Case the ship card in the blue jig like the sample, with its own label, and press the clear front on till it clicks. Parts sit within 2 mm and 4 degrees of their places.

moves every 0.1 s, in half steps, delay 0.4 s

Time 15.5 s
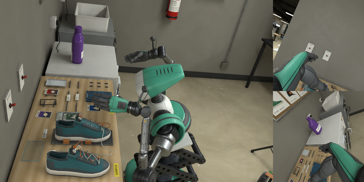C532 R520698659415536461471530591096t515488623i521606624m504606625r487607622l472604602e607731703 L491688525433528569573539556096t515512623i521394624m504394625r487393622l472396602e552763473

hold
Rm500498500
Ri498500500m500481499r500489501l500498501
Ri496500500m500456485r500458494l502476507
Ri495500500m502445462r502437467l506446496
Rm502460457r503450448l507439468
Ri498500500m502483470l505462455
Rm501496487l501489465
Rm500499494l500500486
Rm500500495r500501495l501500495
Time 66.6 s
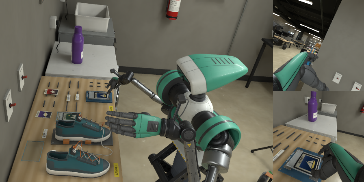C532 R492748640451587493489501599036t515512624i515582625m506544574r490540566l479539560e594744603 L510639427422528555562539568096t515512623i521394624m504394625r487393622l472396602e594713399

R435486429499466504500t500509500e467490520
R430488424499462504500t500508500i500494500e461492519
R426490421499460504500t500503500i500496500e454492517
R427492420499460504500i500498500e452492517
R427494420499462506500t500508497i501490497m500500499r500500499l500500499e448488516
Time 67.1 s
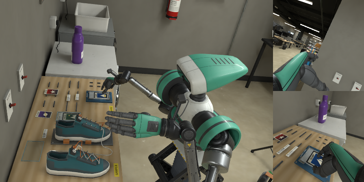C532 R484744631451586486475501597018t515524624i515570626m506544574r490540566l479539560e590744605 L511639427422528555562539568096t515512623i521394624m504394625r487393622l472396602e594713399

R427496420497462505500t500501500i500499500m500499500r500500501l501500500
R427494420497460504500t501505499i501495499m500500499r501500500l500500499
R425496419497460504500t501510497i502490497m500500497r500500497l500501498
R425498417497460504500t500498501i499503501m500500501r500500501l500500501
R425498417495460505500m500500501r500500501l500500501
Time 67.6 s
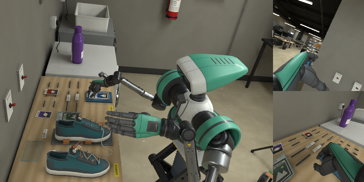C532 R464743608457585469441500581003t515533623i516559624m506544574r490540565l479539559e578741610 L510639427422528555562539568096t515512623i521394624m504394625r487393622l472396602e594713399

R427498418495460505500m500500502
R428500416497462504500
R428504414497462504500i500501500
R426504413497462504500
R426506413495460503500
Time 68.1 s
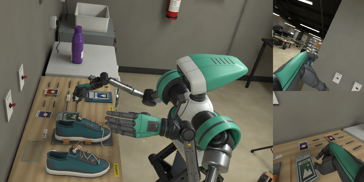C532 R446742587470583453417501555004t515533624i515561626m506544574r490540566l479539559e561737611 L510639427421528555562539568096t515512623i521394624m504394625r487393622l472396602e594713399

R428508414495460503500
R430514412495460503500
R433516411498462502500
R441520418498466502500
R453522429498472502500
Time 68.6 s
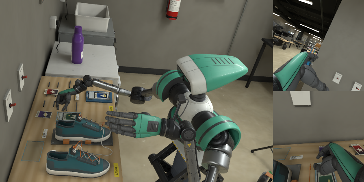C532 R428744565487581443403501524007t515531625i515562626m506544574r490540566l479539559e540731604 L510639427421528555562539568096t515512623i521394624m504394625r487393622l472396602e594713399

R472524447498478502500
R485522464500484502500
R493516482500492502500
R497506493
hold
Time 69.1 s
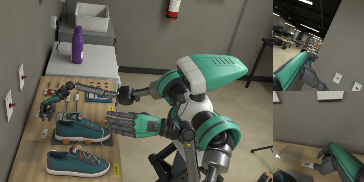C532 R414749546504579439400501494007t515531625i515562626m506544574r490540566l479539559e521721586 L510639427421528555562539568096t515512623i521394624m504394625r487393622l472396602e594713399

hold
R508512483
R514528470
R515540468500498498500
R510538480
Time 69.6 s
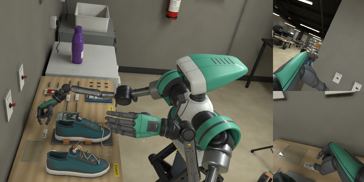C532 R413751543507579439401500489007t515531625i515562626m506544574r490540566l479539559e517718580 L510639427422528555562539568096t515512623i521394624m504394625r487393622l472396602e594713399

R506530489
R503520496
R500508500
hold
hold
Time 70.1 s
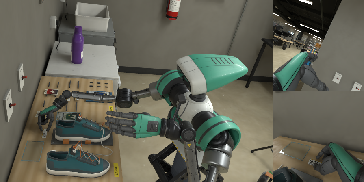C532 R415759537508579440401501488007t515531625i515562626m506544574r490540566l479539559e519722578 L510639427422528556562539568096t515512623i521394624m504394625r487393622l472396602e594713399

hold
R500500500
R500502500
R500504500
hold
R502502500
R502504500
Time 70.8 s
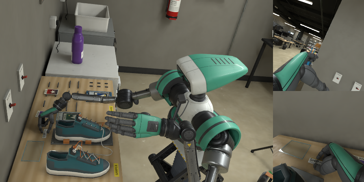C532 R415761537508579439401500488007t515531625i515562626m506544574r490540566l479539559e519722577 L510639427422528555562539568096t515512623i521394624m504394625r487393622l472396602e594713399

hold
R500504500
hold
Rt498500500
hold
hold
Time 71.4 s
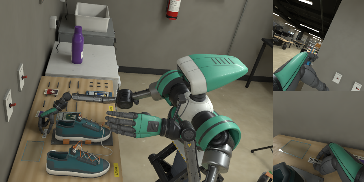C532 R415762537508579439401500488006t516532624i516562626m506544574r490540566l479539559e519722577 L511639427422528555562539568096t515512623i521394624m504394625r487393622l472396602e594713399

Rt499505500i501495500
hold
Rt499506500i501494500
R500502498t498506500i500494500
Rt498506500i500494500
Rt499503499i500497499
Rt499507497i501493497m500500498r500500499l500500499
Rt500508496i502493496m500500497r500500497l501500497
R500502500m500500497
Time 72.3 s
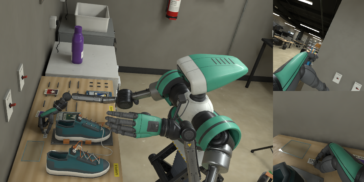C532 R416762537508579439401500488000t516536625i516556626m506544574r490540566l479539559e519722577 L511639427422528556562539568096t515512623i521394624m504394625r487393622l472396602e594713399

Ri501493497m500500497r500500497l501501497
Rm500500497r500500497l500500498
Rt499507498i500494498m500500497l500500498
Rt499506499m500500497r499501498l500501498
Rt499507498
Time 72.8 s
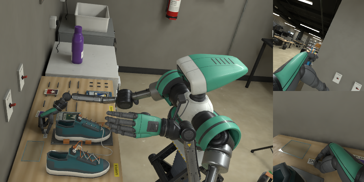C532 R415762537508579439401500488000t516536625i517556626m506544572r490540564l479539557e519722577 L511639427422528555562539568096t515512623i521394624m504394625r487393622l472396602e594713399

Rt499508498i501493498
R500500500t499509497i501491497m500500499r500501499
R500496500m500501498r500501498l500500499
R500488500t499508498i501492498
R500478502t500506498i501494498m500500499r500500499
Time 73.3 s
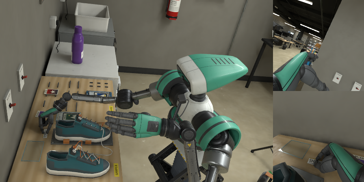C532 R415762537508579439401500488000t516536625i516556626m506544567r490541560l479541554e519722577 L511639427422528555562539568096t515512623i521394624m504394625r487393622l472396602e594713399

R504468509m500499501r500500501l500500501
R510458522m500499502
R519458545500500498500
R531460568503502496500
R539466586503502496500
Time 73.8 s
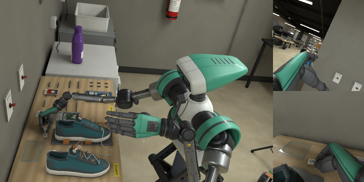C532 R416760537508579440401501488000t514536625i516556626m506545565r490542558l478541553e519722578 L510639427422528556562539568096t515512623i521394624m504394625r487393622l472396602e594713399

R547472598503502495500t501507498i501493498r500500501
R550478604503500495500t501508498
R551482607503500495500i501492498m500500499r500500499
R551486607504500493500t501509498i501491497l501500499
R551490607504502493500m500501498r500501498
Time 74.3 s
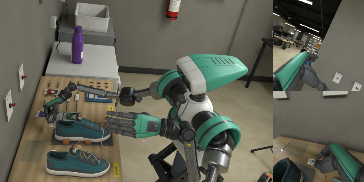C532 R422750550508580441401502489000t515536625i516556626m506544567r490542559l478541554e525725589 L510639427422528556562539568096t515512623i521394624m504394625r487393622l472396602e594713399

R551492607506502493500t501509497
R551494607505500495500
R551494609503500495500
R553498609504502493500
R553500607506502493500
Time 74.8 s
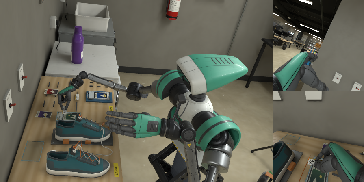C532 R435746576511582444401507491000t514536625i516555626m506544566r490542559l479541553e535724606 L510639427422528556562539568096t515512623i521394624m504394625r487393622l472396602e594713399

R554504605506500493500
R552506605506500493500
R552510605506502493500
R549514600
R543518587503500495500
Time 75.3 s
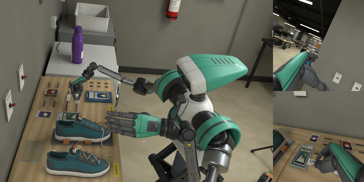C532 R448745604515584447401513493000t514536625i516556626m506545565r490543558l479541553e546721618 L510639427422528556562539568096t515512623i521394624m504394625r487393622l472396602e594713399

R535520568503500495500
R526520550
R518522532t501507498i501494498
R510518519t501506498m500499501r500499501
R505512507m500499502l500500501
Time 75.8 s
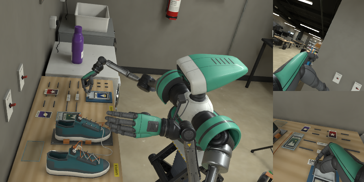C532 R461747629518585450402517494000t514536625i516556626m506545565r490543558l479541553e551717623 L511639427422528556562539568096t515512623i521394624m504394625r487393622l472396602e594713399

R502506502
Ri501495498r500500501
hold
hold
R502502502500506500500
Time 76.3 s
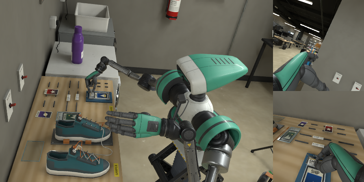C532 R465751637519585451402518494000t514535625i516556626m507544566r490542559l479541553e552716624 L510639427422528556562539568096t515512623i521394624m504394625r487393622l472396602e594713399

R501506504498510498500
R503508505496510497500
R501504504496506499500
R502504502498504500500
R500506500
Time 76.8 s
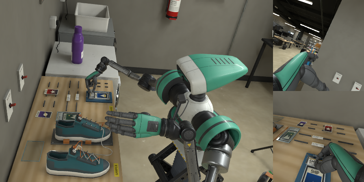C532 R465752637518585450402519496000t514536625i516556626m506544567r490542560l479541554e553717624 L510639427422528555562539568096t515512623i521394624m504394625r487393622l472396602e594713399

R500510498
R500512498
hold
R498504498
R495500493
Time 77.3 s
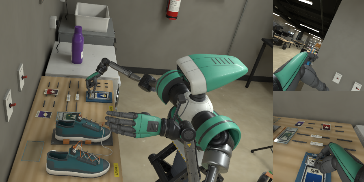C532 R465754638517584448402520500000t514536625i516556626m506544567r490542560l479541554e553718624 L510639427422528555562539568096t515512623i521394624m504394625r487393622l472396602e594713399

R494500491500500502500
R497500493500498510500
R502502498498498520500
R506502499497496526500
R506502501497498526500
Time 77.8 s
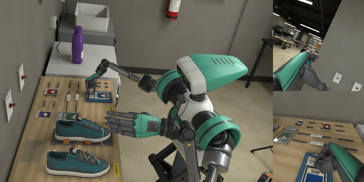C532 R464755637517584448402520500000t514536625i516556626m506544567r490542560l479541554e553718623 L510639427422528555562539568096t515512623i521394624m504394625r487393622l472396602e594713399

R505502503495498515500
R504502503494500507500
R502500502496500501500
hold
hold
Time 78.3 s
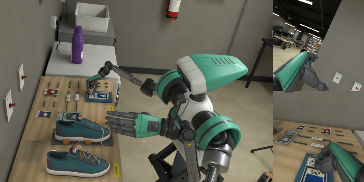C532 R465756637503584446400502498000t514535625i516555625m506544567r490542560l479541554e558724622 L511639427422528556562539568096t515512623i521394624m504394625r487393622l472396602e594713399

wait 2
Rm500500501r500500501l500499501
Rt501504499i500498499m500500502r500500502l500500502
Rt501499500i499503500m500499504l501498503
Rt501496500i499507500m500498504r500500503l501498503
Rt501495500i499507500m500499504l501499503
Ri499507500m500500502l500500502
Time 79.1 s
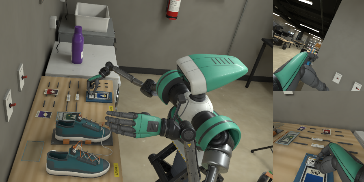C532 R465756637502583444400501498000t514535625i516556626m507544568r490542560l478540554e558725621 L510639427422528555562539568096t515512623i521394624m504394625r487393622l472396602e594713399

Ri500503500m500501501r500500502
Rt499497500i500501500m500501501l500500501
Rt499496500i500499500r500499501
R500494500t499496501r500499501
R500486502
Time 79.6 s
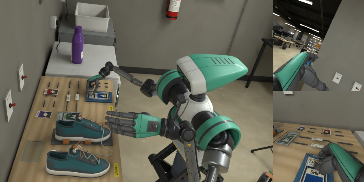C532 R465756637502583444400501498005t516533624i515563625m507543573r490542564l479539559e558725621 L510639427422528555562539568096t515512623i521394624m504394625r487393622l472396602e594713399

R500474510t500499500
R500466520t500502500
R499464533
R500468539
R500480529
hold
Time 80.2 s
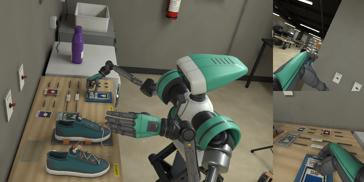C532 R465753638502583444400501498009t515529625i515563625m507543574r490540566l479539559e558724622 L510639427422528555562539568096t515512623i521394624m504394625r487393622l472396602e594713399

hold
hold
hold
hold
R500502500
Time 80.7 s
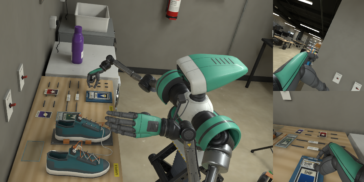C532 R465747644502583444400501498007t515531625i515563625m507543574r490540566l479539559e554718624 L510639427422528555562539568096t515512623i521394624m504394625r487393622l472396602e594713399

hold
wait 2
R485484495502500500500t500494500i500506500
R468470487t500489500i500511500
R451454471504498501500t500484500i499516500
R440450453504498501500t500483500i499517500
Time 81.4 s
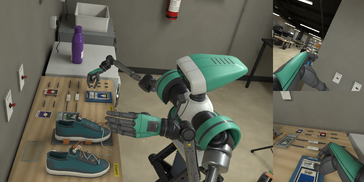C532 R465747644502583444400501498007t515531625i515563625m507543574r490540566l479539559e554718624 L510639427422528555562539568096t515512623i521394624m504394625r487393622l472396602e594713399

R432446433506498501500t500483500i500516500e471478494
R433450421e469480492
R435454411504498501500
R438460405504498503500
R439466400505498503500
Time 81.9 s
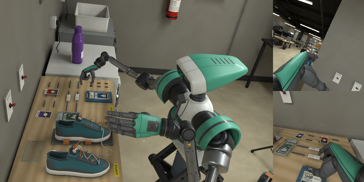C532 R454738637503584447400501497035t515512625i515582625m507543574r490540566l479539559e549714624 L510639427421528555562539568096t515512623i521394624m504394625r487393622l472396602e594713399

R442472396
R444474395504498501500
R449480393504498501500
R451482392506498501500
R453488390506498501500
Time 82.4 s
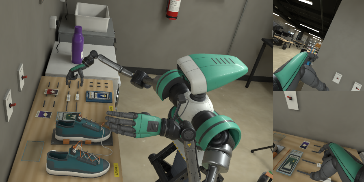C532 R440730617503587450400501495048t515503625i515589625m507543574r490540566l479539559e540710620 L511639427421528555562539568096t515512623i521394624m504394625r487393622l472396602e595713399

R456492389
R458498387504498503500
R462504388506498501500
R464508388506498501500
R466512389506500501500
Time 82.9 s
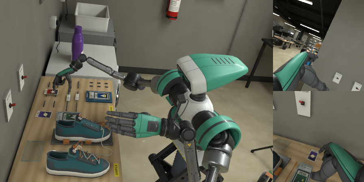C532 R426725587504589455400501494048t515503625i515589625m507543574r490540566l479539559e528710609 L510639427421528555562539568096t515512623i521394624m504394625r487393622l472396602e595713399

R468518387505500503500
R472524388506498501500
R476530389504498501500
R480536392504498501500
R483546394505498503500
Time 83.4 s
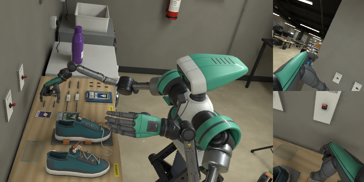C532 R416727559504591459400501493048t515503625i515589625m507543574r490540566l479539559e518710594 L510639427421528555562539568096t515512623i521394624m504394625r487393622l472396602e595713399

R488552398505498503500
R494558403506500501500
R497558416504500501500
R500554433504500501500
R502544451
